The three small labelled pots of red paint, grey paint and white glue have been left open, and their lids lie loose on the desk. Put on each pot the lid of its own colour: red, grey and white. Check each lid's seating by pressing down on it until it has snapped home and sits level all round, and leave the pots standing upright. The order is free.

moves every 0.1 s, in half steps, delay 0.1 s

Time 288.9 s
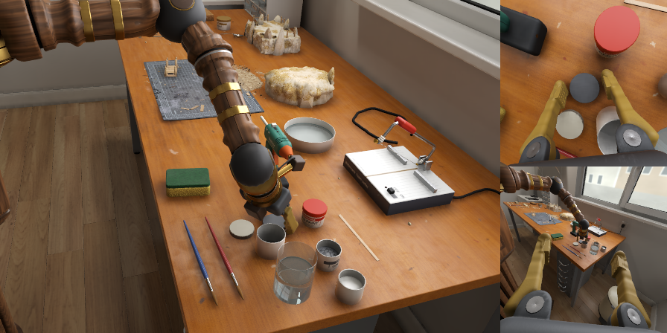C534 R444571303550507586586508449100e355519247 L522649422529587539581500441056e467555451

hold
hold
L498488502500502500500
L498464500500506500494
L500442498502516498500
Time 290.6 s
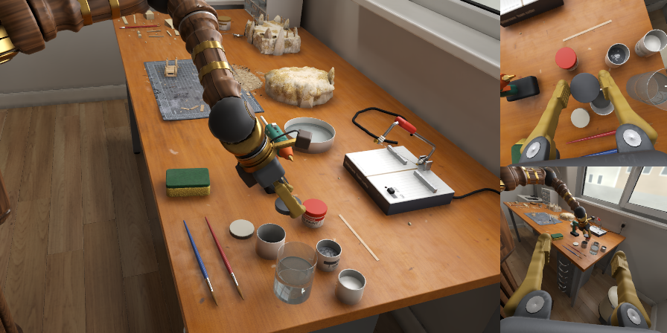C534 R444571303550507586586508449100e355519247 L527628411555583512525497403049e460546464

L522508459501550494500e520516469
L523514463501548494500
L524520467501548494500
L525524470503548493500
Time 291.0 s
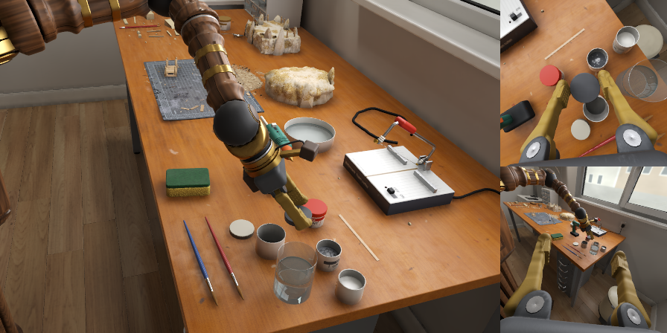C534 R444571303550507586586508449100e355519247 L531629403559581497497498400049e460547463

L525528474503548493500
L521522481501540494500
L512514491499526496500
hold
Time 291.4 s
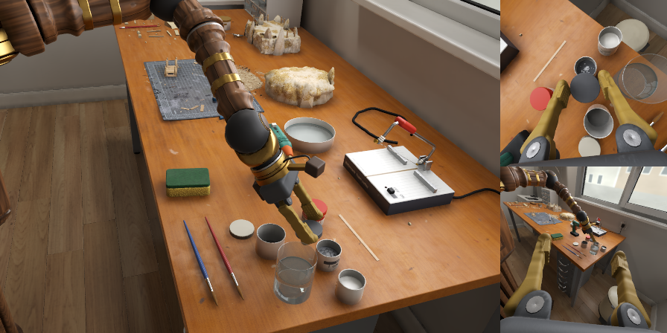C534 R444571303550507586586508449100e355519247 L536634399559579482471500404049e461549461

hold
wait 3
L494500501
L492502502
hold
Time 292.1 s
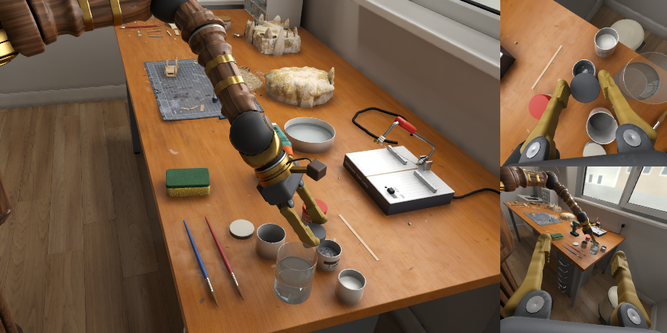C534 R444571303550507586586508449100e355519247 L537634398558578479466500406049e461549461

hold
L495500503500500502500
hold
hold
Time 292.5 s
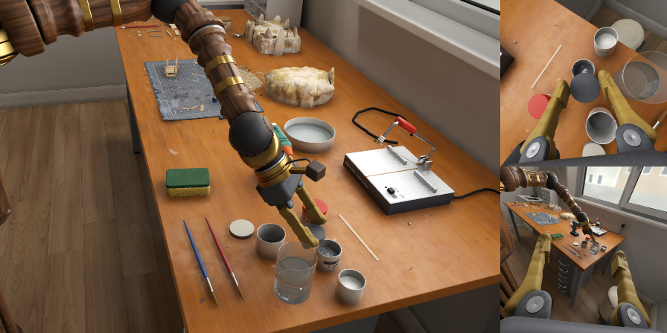C534 R444571303550507586586508449100e355519247 L537635398558579479466500406049e461550461

hold
L509506496
L523514491
L532520487
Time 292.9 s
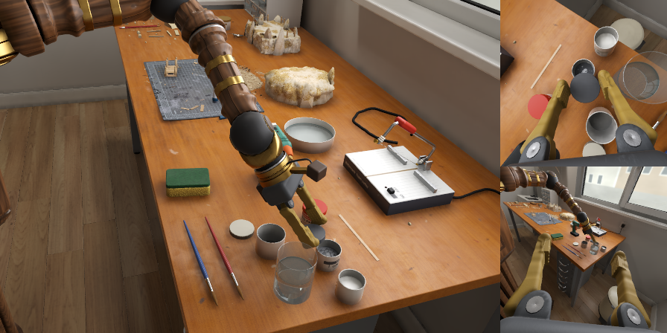C534 R444571304550507586586508449100e355519247 L537635398558579479466500406049e462549461

L530520486
L521512492
L511508496
L507502496
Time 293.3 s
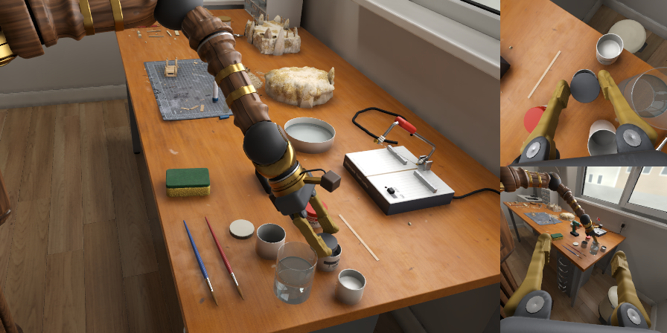C534 R444571303550507586586508449100e355519247 L543638396557579479466500406049e465551454

L504502499
L500504500
L498508500
L496512501
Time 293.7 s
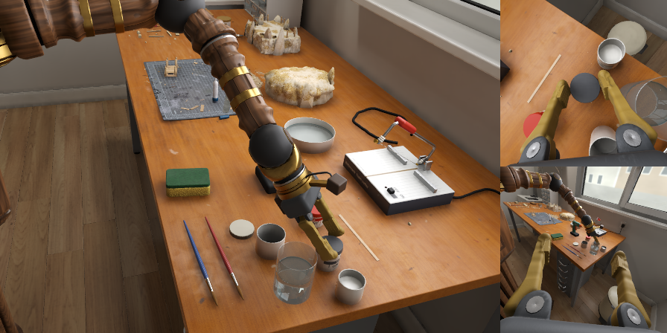C534 R444571303550507586586508449100e355519247 L545639395558579478466500406049e466551452

L494514501
hold
hold
hold
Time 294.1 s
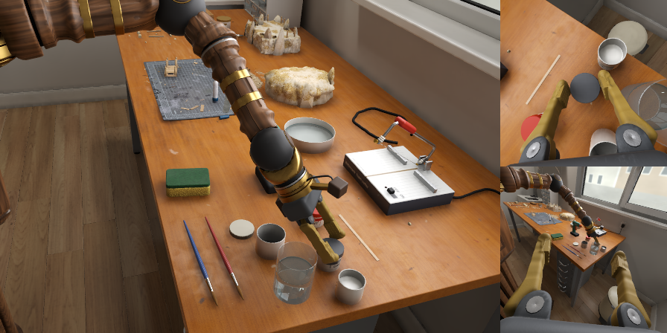C534 R444571303550507586586508449100e355519247 L546640394558579479466500406049e466552451

hold
L491504504502500502510
L491504504502500502507
hold
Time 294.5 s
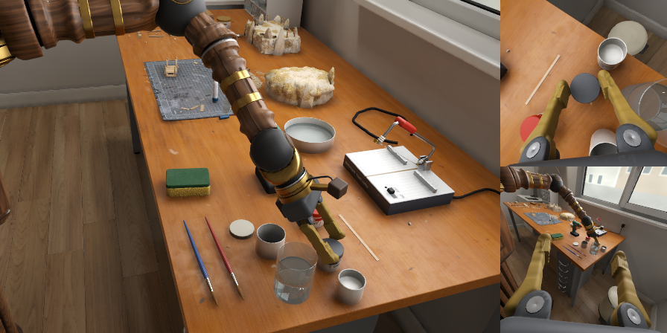C534 R444571303550507586586508449100e355519247 L546640394558579479466500406049e466552451

L493500504500500500500
L493498504
L493486504
L492474502
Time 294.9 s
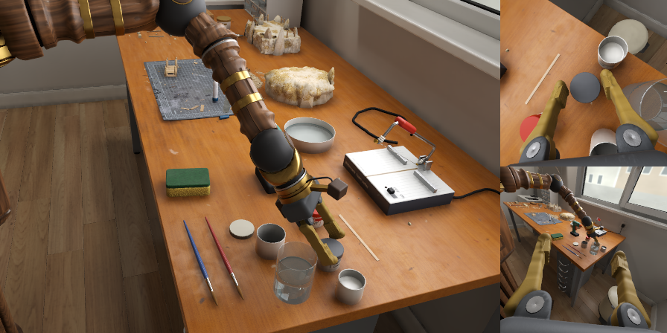C534 R444571304550507586586508449100e355519247 L546641395557579479465500406056e466552451

L496472501
L498482500
hold
L496498501
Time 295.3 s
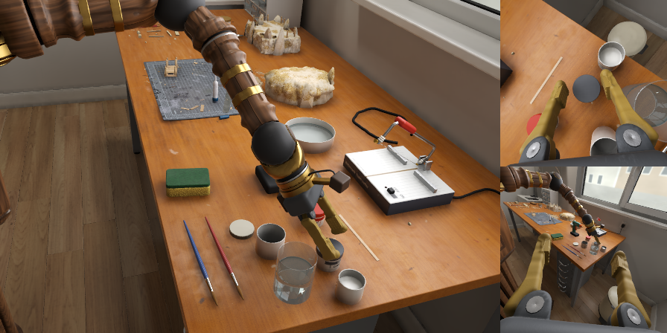C534 R444571303550507586586508449100e355519247 L546637395557579479465500406056e466550452

hold
L492498502500500500460
L492500502500500500460
L492500502500500500460
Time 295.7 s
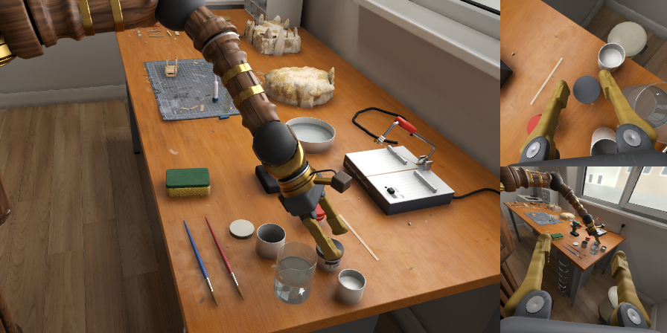C534 R444571303550507586586508449100e355519247 L546637394557579479465500406044e466550451

L493500504500500500465
hold
hold
hold
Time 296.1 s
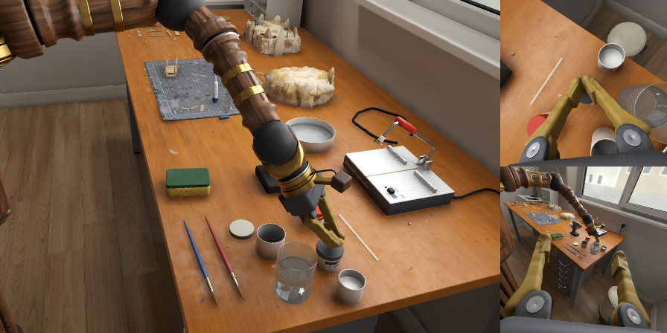C534 R444571303550507586586508449100e355519247 L546637394557579479465500406000e466550451

L492508502
L492516502
L490524502
L492526502
L491528504
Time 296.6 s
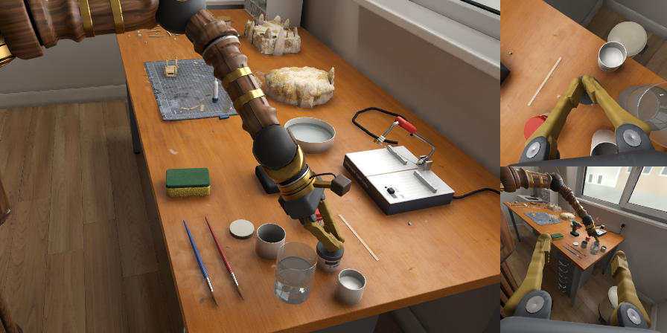C534 R444571303550507586586508449100e355519247 L547639394558579478465500406000e466551451

L491536504
hold
L490534502
hold
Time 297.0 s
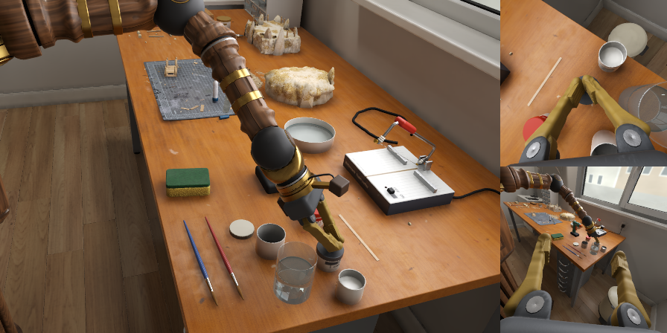C534 R444571304550507586586508449100e355519247 L547639394559578478465500406000e467552451

hold
L490506502
L487480505501500504514
L468464513501498504500
L446454525501496504533
L412462541504492509500
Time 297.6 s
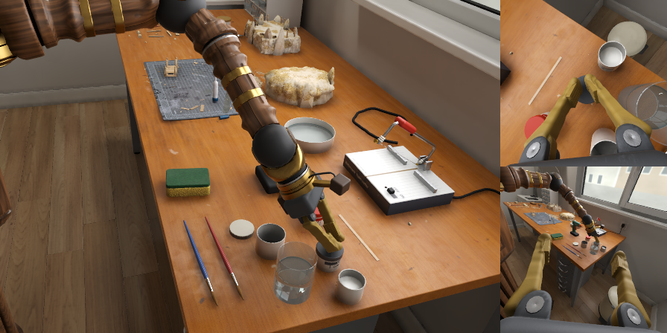C534 R445572303550507586586508449100e355519247 L546637395558579479465500406016e466550452

L390480553506488519523
L376496560507484525500
L368504562508482527521
L366512564508482527500
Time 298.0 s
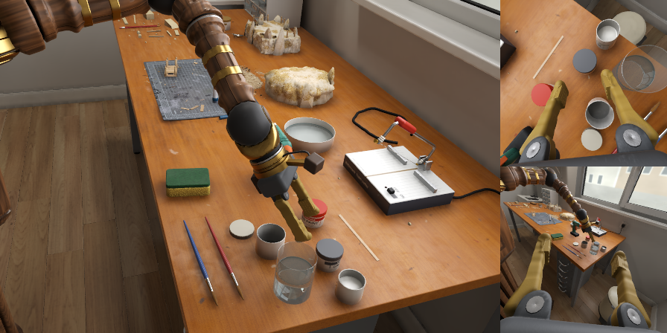C534 R444571303550507586586508449100e355519247 L531632402553583483471499404059e459546464

L370518564508482527500
L383526559507484525500
L400528549507486523500
L434522534
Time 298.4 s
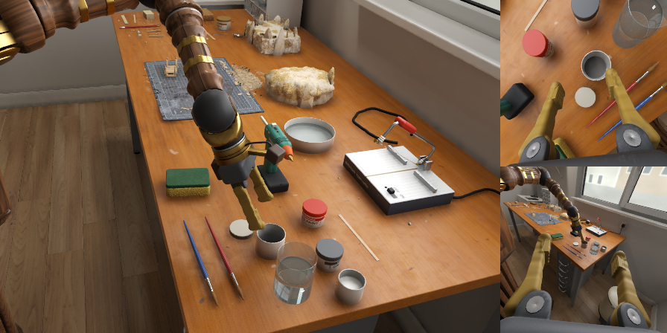C534 R444571304550507586586508449100e355519247 L510635411542591491481499402070e451547475

L463512520
hold
hold
hold
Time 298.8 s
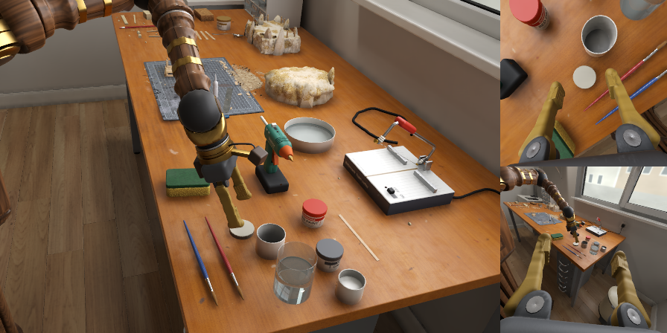C534 R444571303550507586586508449100e355519247 L503638415536593494484500401070e449549478

hold
hold
hold
L497496505
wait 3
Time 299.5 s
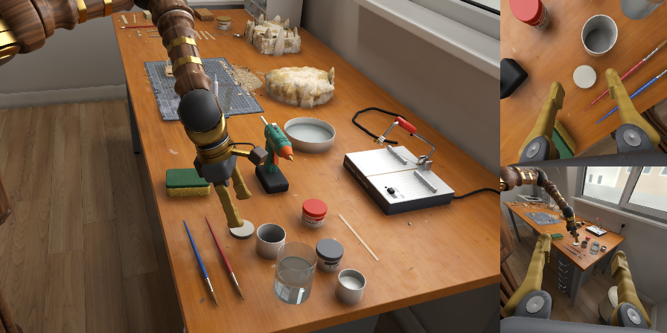C534 R444571303550507586586508449100e355519247 L503638415536593494484500401070e449549478

L505512503
L513526503
L517540503
L513544501
L507542503
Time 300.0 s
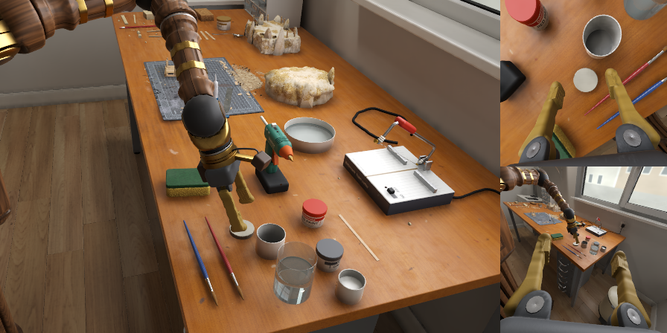C534 R444571303550507586586508449100e355519247 L505641415536593494484500401070e451549476

L500536502
L498530502
L496522503
hold
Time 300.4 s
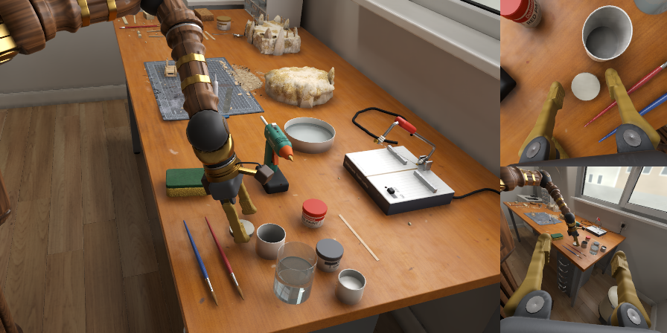C534 R444571304550507586586508449100e355519247 L506648415536593494484500401070e454550473

L497504505
hold
hold
L497502505500498500490
L497502505500498500490
